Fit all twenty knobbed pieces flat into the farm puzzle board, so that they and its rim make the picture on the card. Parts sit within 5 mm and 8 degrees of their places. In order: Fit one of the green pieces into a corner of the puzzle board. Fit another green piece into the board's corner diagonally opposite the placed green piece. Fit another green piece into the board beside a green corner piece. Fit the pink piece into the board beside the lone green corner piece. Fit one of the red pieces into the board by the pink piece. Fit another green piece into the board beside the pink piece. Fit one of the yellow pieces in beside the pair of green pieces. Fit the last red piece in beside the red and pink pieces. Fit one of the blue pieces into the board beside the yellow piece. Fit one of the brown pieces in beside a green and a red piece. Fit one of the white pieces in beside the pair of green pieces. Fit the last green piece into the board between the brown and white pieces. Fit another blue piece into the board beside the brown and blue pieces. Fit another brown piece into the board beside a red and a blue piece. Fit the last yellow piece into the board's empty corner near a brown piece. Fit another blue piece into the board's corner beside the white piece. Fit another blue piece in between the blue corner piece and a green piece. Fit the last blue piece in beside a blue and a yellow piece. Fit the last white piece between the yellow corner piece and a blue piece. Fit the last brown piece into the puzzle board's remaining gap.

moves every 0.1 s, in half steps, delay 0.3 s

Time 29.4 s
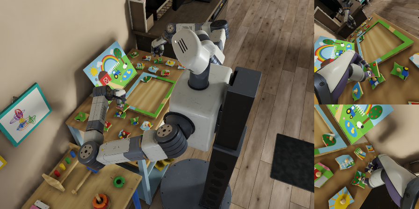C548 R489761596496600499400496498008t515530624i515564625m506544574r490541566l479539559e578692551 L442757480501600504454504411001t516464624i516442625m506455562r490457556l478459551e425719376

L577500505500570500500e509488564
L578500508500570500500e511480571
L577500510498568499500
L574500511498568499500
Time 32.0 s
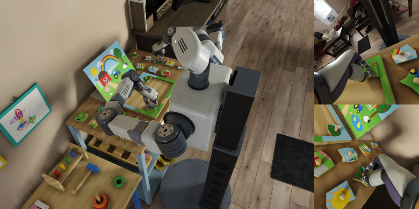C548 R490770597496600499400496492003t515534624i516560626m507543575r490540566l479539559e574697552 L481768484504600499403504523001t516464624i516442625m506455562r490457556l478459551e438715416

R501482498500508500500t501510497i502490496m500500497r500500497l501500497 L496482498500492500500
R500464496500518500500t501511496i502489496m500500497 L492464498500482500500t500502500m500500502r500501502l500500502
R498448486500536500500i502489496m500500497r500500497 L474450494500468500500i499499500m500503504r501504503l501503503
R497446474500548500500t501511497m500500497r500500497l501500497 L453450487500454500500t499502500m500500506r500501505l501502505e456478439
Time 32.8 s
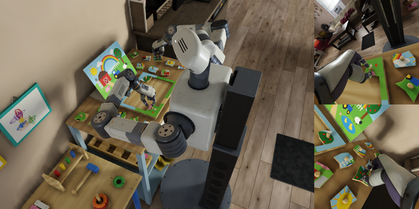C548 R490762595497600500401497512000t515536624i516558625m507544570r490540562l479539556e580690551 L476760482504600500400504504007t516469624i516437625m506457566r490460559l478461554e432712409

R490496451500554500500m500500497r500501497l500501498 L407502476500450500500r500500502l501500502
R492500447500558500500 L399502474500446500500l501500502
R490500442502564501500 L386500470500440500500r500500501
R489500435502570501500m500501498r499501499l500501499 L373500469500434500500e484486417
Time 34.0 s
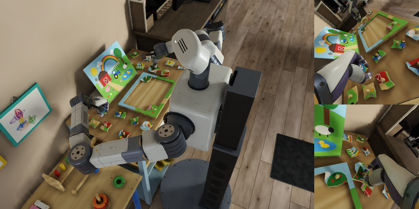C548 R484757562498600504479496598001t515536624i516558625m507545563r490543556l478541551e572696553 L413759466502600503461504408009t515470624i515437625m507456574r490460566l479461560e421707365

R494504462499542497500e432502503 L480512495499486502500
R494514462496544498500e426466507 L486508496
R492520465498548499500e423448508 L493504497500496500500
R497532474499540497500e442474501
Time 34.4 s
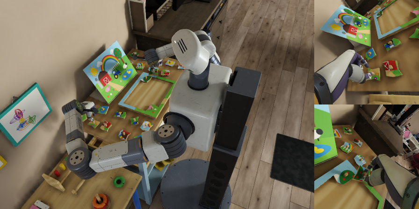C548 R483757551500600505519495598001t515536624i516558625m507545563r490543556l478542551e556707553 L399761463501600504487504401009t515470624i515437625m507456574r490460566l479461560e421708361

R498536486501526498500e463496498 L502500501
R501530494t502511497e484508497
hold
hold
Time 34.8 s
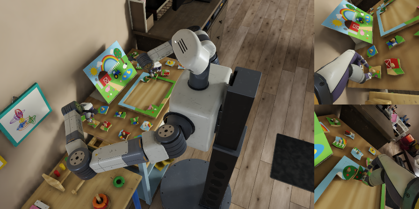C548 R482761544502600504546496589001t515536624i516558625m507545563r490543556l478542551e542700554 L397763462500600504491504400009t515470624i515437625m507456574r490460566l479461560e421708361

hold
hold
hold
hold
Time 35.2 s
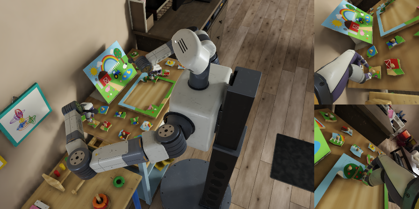C548 R482765543502600504551496586001t516536624i516558625m507545563r490543556l478542551e540701554 L398762462500600504491504401009t515470624i515437625m507456574r490460566l479461560e421708361

R501504498500502500500 L500512500
R499508497500504500500 L502524501e501504503
R499514497 L502536501t500495499i500504499r500500499l500500499
R498516499 L500536500t500495500i500504500r499500500l501500500
R501514503 L500530500i500504500r499500500
R500510504t502509497i501492498 L500516500t500497501i500503501r500500501l500500501
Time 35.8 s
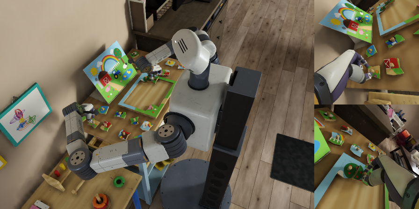C548 R482766543502600504552496585001t516536624i516558625m507545563r490543556l478542551e540702554 L398766463500600504491504401008t515469624i515437625m507456574r490460566l479461559e421708361

R500506504t500503499i500497499 L502506501t500496500i500504500r501500500
R501504503t500499500i500501500 Lt500498499i500502499
Rt500497500i500503500 L500502500t501494498i501506498m500500499r500500498l500500499
R500498500t500496500i500504500 L500498500t501490496i502510496m500500497r500500497l501500497
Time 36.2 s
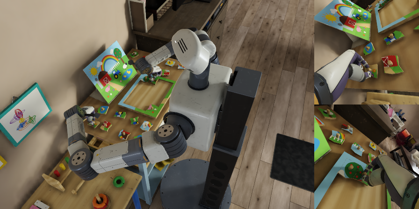C548 R482768544502600504552496585001t516536624i516558626m507545563r490543556l478542551e540703554 L398770462500600504491504401002t515466625i516441626m507456574r490460566l478461560e422711362

R502482501500494500500 L502482501t501489496i502511496r500500497
R503464504500486500500t500497500m500500502r500499502l500499501 L507464503t501489496i502511496m500500497r500500497l501499497
R512454512500474500500m500499505r500497503 L526448510500498500500m500500497r500500497l501499497
R522458524500462500500t500499500m500499504r500497505l501498505 L550446517t501489497m500500497r500500497
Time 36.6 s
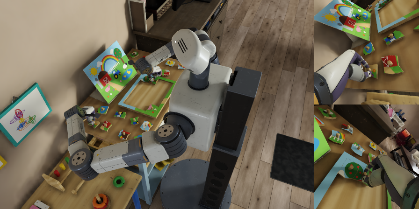C548 R482768544502600504552496585006t516532624i516562625m507545563r490543556l478542551e540703554 L398770463500600504491504401000t515464624i516442625m507456572r490460564l479461558e422711362

R538474540500452500500i499501500m500499507r500499506l501499504 L579450529500496500500m500500497r500500497l500500498
R551490551500446500500m499500504r500500505 L604460538e492472512
R559498559500444500500m499501504r500499503l501499503 L622474547m500500497r500499497l500500498
R560500559499444502500m500500502r500500502 L629490550500498500500
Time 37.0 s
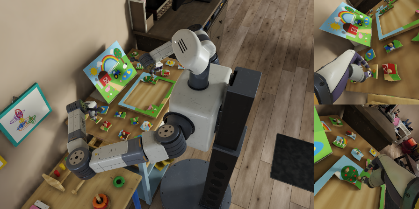C548 R484760547502600504534496594008t515530624i516563625m507544567r490540560l478540554e546699555 L404761465500600504492504400000t515464624i516442625m507456569r490460561l479460555e421707361

R555502557500448500500m500500502r500500502l500499502 L634500550
R550506548500452500500m500500502l500500502 L632500549500496500500m500500497r499499498l500499498
R538514538500462500500m500500502r500500501 L632500549499496497500
R527518526499474502500 L632500549501496498500
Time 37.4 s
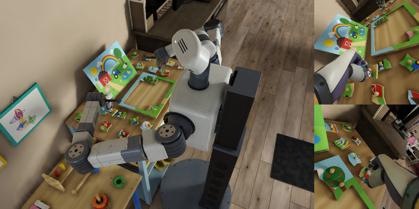C548 R495760558500600504498496600009t515530624i515564626m506544572r490540565l479539558e570692554 L427757474500600504493504400000t515464624i516442625m507456566r491459558l479460553e420703365

R513514515499486502500 L632500549t502489497m500499499r500498499l500499499
L630500548500496500500e523522593
R500500500500500500500 L626500546e529518598
L620504546500496500500e534518596
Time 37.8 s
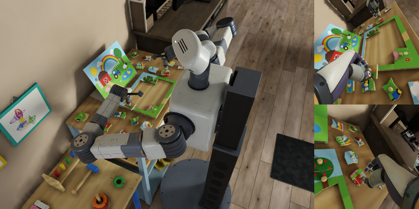C548 R502762565499600504475496597009t515530624i515564626m506543574r490540566l479539559e586687548 L453757483500600504496504400000t515464624i516442625m507456563r490459556l478459551e421707378

L601514539
L583528530500498500500
L551540518
L526540510
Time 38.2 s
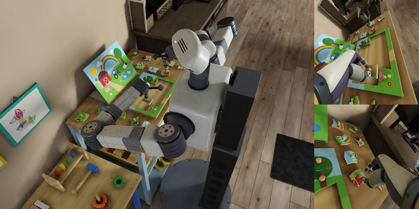C548 R502762565499600504474496597009t515530624i515564626m507543574r490540566l479539559e587686548 L477757492500600504498504400001t515464624i516442625m507455563r490457555l478458550e426711396

L509528504
hold
hold
hold
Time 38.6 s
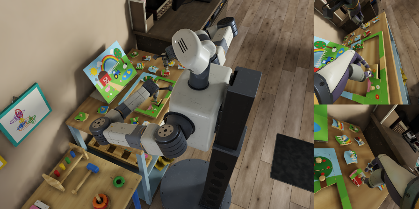C548 R502762565499600504474496597009t515530624i515564626m507543574r490540566l479539559e587686548 L486764496500600504499504400001t515464624i516442625m507455563r490457555l478458550e432717405

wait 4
R500514500 L498504499500494500500
R498526499i500499500 L498508499500490500500
R498536499t500505499i501495499 L500514500500492500500
R500536500t500505500i501495500 L500516500
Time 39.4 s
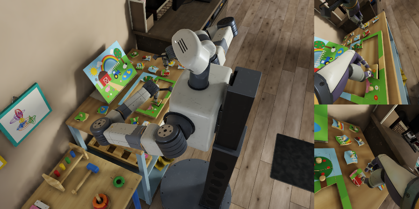C548 R502762565499600504474496597009t515530624i515564626m507543574r490540566l479539559e587686548 L486765496500600504499504400001t515464624i516442625m507455563r490457555l478458550e433718405

R502528501i501495500 L502514496
R500518500t499503500i500496500 L503510495t502491497i501508497
Rt500504500i499500500 L502506496t500497499i500503499
Rt500503499i500496499 L501506498t500501500i500499500
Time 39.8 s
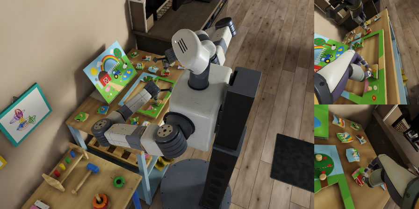C548 R502769565499600504474496597003t516534624i516560625m506543574r490540566l479539559e585688549 L486767496500600504503504400001t515464624i516442625m507455563r490457555l478458550e434720405

Rt501507498i501492498m500500498r500500498l500501499 Lt500503500i500497500
R500498500500498500500t501510496i502487495m500500497r500500497l501500497 L500498500500498500500t500504500i500496500
R501482498500492500500i502489496m500500497 L496482498500494500500
R498464495500482500500t501511496i502488496m500500497r500500497l501500497 L492462498500490500500t500503500m500500502r500501502l500501501
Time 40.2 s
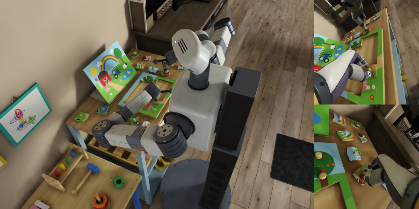C548 R502770565499600504474496597001t515535624i516559626m506544574r490540566l479539559e584688549 L486768495500600504503504400003t515465624i516441625m507455563r490457555l478458550e434721404

R493448486500466500500i502490497m500500497r500500497 L474448494500482500500m500501505r500502504l500501503e487474498
R488446474500452500500m500500497l500500498 L453448491500472500500i499499500m500503506r500502507l501502506e483472490
R480452457500440500500i502489496m500500497r500500497l500500498 L421466485500464500500m499500505r500500505l500501504e478480472
R476460444500434500500 L396484482500462500500m499500503r500501503e475490455
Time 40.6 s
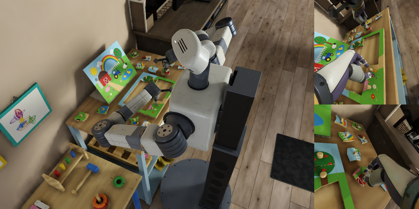C548 R502767565499600504469496595000t515535624i516557625m507544571r490540563l479539556e587687548 L486765495500600504507504400008t515469624i516437625m507455563r490457556l478458551e433720404

R472476434499430502500m500500497r500501497l500501498 L376498477500460500500m500500502r500500502l500500502e474494443
R469490430499428502500 L368500475500460500500m500500502r500500502e476492442
R468500427500428500500t502511497m500500497l500501498 L366500474499458502500m500500502r500500502
R467500429500430500500 L367500477499460502500m500500502r500500502l501500502
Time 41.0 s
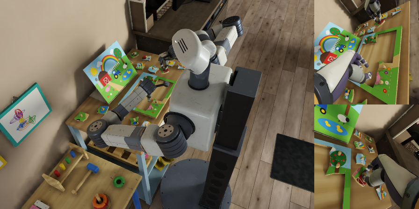C548 R499758557498600503437496578000t515535624i516557625m507544567r490540559l479539554e594683544 L472758492499600504527504404009t515470624i515436625m506456569r490459562l478460556e429716400

R467502429498428499500m500501498r499501499l500501499 L367502477500458500500m500500502
R469502430497428501500 L368502475500460500500m500500502e489492462
R467502429497428501500 L368500475500460500500m500500502r500501501l500501501e490488469
R467500429500430500500r500501499l500501499 L368498475499460502500e492488479
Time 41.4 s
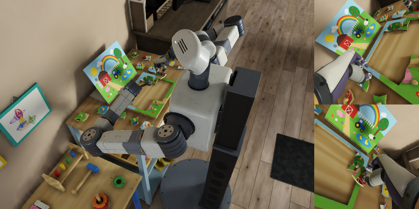C548 R492757544496600502408496540000t515535624i517557625m507544564r490541557l479540552e595682544 L447758488498600503552504415008t515470624i515436625m506457571r490459564l478460558e425715389

R467500429500428500500 L368500475499458502500m500499501e494490484
R467500429500428500500 L366500474499458502500e495490491
R467500429498428499500 L368502475500458500500e496490498
R468500427498428499500 L370506476500460500500e498492504
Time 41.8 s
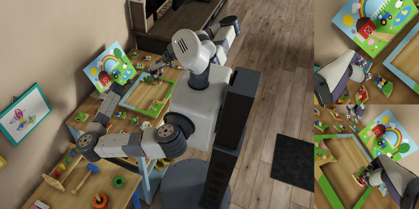C548 R485757528496600500401496488001t515535624i517557625m507545563r490542556l478542551e587685548 L418758482497600502576504435008t515470624i515436625m507457573r490460566l479461559e423712382

R468500427500428500500e420530524 L380510479502462501500e500494513
R469500430500428500500e415528522 L396514482501466503500
R467500429500428500500e403528518 L423518486499474502500
R468500432498430499500 L449518491499482502500
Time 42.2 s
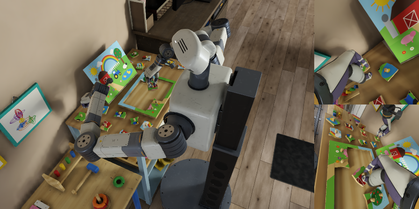C548 R480757516497600498414496448001t515535624i517557625m507545563r490542556l478542550e578690552 L395759478497600502589503455009t515470624i515436625m507456574r490460566l478461560e423711382

R468500432500428500500 L473514496
R471502435500430500500
R474514443500436500500
R479528455498446499500
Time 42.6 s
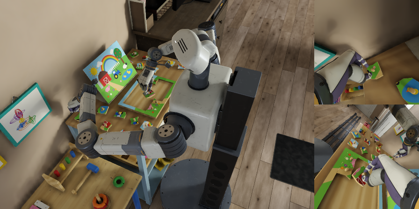C548 R473757500498600496453496412001t515535624i517557625m507545563r490542556l478542550e554697555 L378762474497600501596503473009t515470624i515436625m507456574r490460566l478461560e423711386

R487538472498462499500
R493540486500478500500e462514491
R498528495e482504496
Re496504498
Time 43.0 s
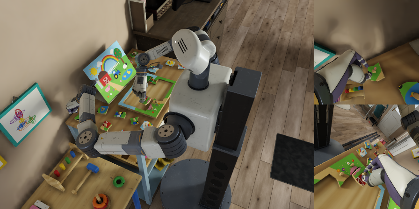C548 R469759491500600496488496401001t515535624i517557625m507545563r490542556l478542550e540702554 L378763474496600501596504474009t515470624i515436625m507456574r490460566l478461560e423711386

hold
hold
hold
hold
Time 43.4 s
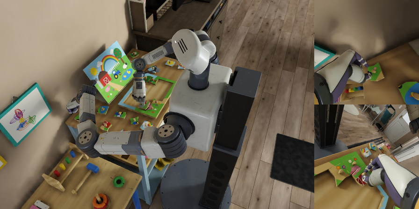C548 R468765489500600496498496400001t515535624i517557625m507545563r490542556l478542550e535704553 L378763475496600501596504473009t515470624i515436625m507456574r490460566l478461560e423711386

R500500500500498500500
hold
hold
R497504501500504500500 L501512503
R496508500500506500500t503512496r500501500 L502524505i500501500
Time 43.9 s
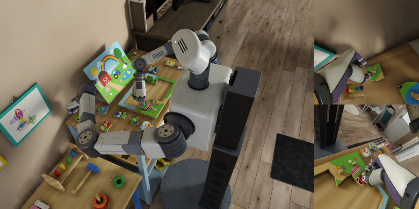C548 R468765489500600496499496400001t515535624i517557625m507545563r490542556l478542550e535705553 L378763474496600501596504473009t515470624i515436625m507456574r490460566l478461560e423711386

R497514501 L503536504t500496499i500504499r500500499
R500516500 L501536503t500496500i501504500r500499500
R502514496 L500530500t500496500i501504500
R503508493t501509498i501492498 L500518500t500497501i500503501
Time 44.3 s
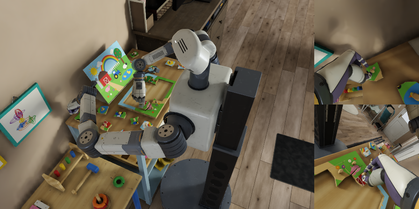C548 R468766489500600496496496400001t516535624i517557625m507545563r490543556l478542550e536705552 L378765475496600501596504473009t515470624i515436625m507456574r490460566l478461560e424712387

R503506495t500503499i500497499 Lt500497500i500504500
Rt500499500i500501500 Lt500501500i500505500r500501500
Rt501497500i500504500 Lt500497499i501504499
R500498500500502500500t501497500i500505500 L502498501t500492497i501508497m500500498r500500498l500499498
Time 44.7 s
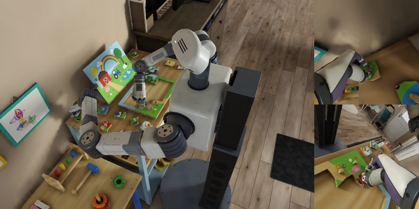C548 R468768488500600496496496400001t516534624i516557626m507545563r490543556l478542550e536706552 L378770475496600501596504473002t515466625i516441626m507456574r490459566l478461560e425715387

R502484501500506500500 L504482502500504500500t501486496i502510496m500500497r500500497l501500497
R506464507500512500500 L508464502500512500500t501487496m500500497r500500497l501499497
R516448523500522500500t499500500i499501500m500499504r500498503l500499503 L526448506500524500500i502510496m500500497r500500497l501499497
R529448542500532500500t499499500i499501500r500497504 L548444511500534500500m500500497r500500497e486474473
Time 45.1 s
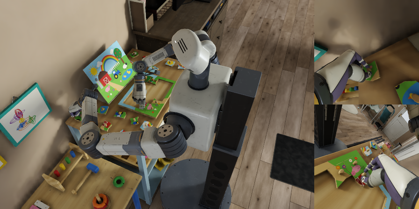C548 R468768488500600496495496400007t517531624i516562625m507545563r490543556l478542550e536706552 L378770475496600501596504473001t515465624i516443625m507456572r490460564l479461558e425715387

R545464568500540500500m500499508r500498506l501498506 L579448524500542500500m500500497r500500497l500500498e488476474
R560484588500544500500t499499500l501499503 L603458531500546500500m500500497r500500497l500500498e492486483
R571498602500546500500l500500502 L622476536501548498500e497496492
R575500608500546500500m499500502r500500502l501499503 L629490537501548498500t502489497m500500497r500499497l500499498
